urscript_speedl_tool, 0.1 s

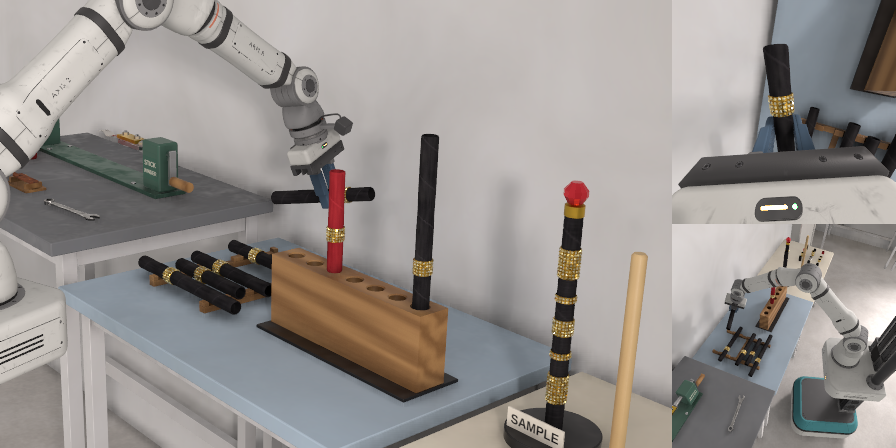R 7 538 1936, 32 94 9, -51 25 -82, 24. Camera 720, 1 29 96, 100 -3 0

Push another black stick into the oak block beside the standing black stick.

speedl(in_tool([0.200, 0.052, -0.120, 0.50, 0.25, -0.43]), a=5)
rq_move(212)
